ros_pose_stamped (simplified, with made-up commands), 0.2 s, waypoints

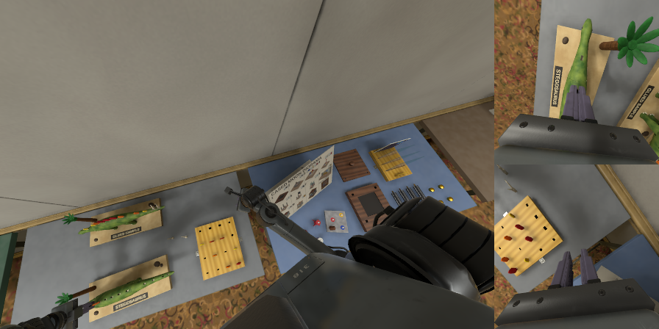R 324 -66 189, 21 21 -96, 71 -70 0, 18. L 323 681 147, 0 1 -100, 97 -24 0, 3. Base. Camera 206 -31 995, 30 -20 -93, -56 -83 0
right_pose: {position: {x: 0.3242, y: -0.0664, z: 0.1886}, orientation: {x: -0.913, y: -0.380, z: -0.137, w: 0.060}}
right_gripper: {position: 0.0184}
left_pose: {position: {x: 0.3231, y: 0.6815, z: 0.1467}, orientation: {x: -0.787, y: -0.617, z: -0.003, w: 0.002}}
left_gripper: {position: 0.0033}
base: {forward: 0.0000, left: 0.0000, turn_left: 0.000}

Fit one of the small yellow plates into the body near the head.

right_pose: {position: {x: 0.3237, y: -0.0672, z: 0.1885}, orientation: {x: -0.913, y: -0.380, z: -0.137, w: 0.060}}
left_pose: {position: {x: 0.3225, y: 0.6807, z: 0.1453}, orientation: {x: -0.787, y: -0.617, z: -0.001, w: 0.001}}
left_gripper: {position: 0.0003}
base: {forward: 0.0000, left: 0.0001, turn_left: 0.000}
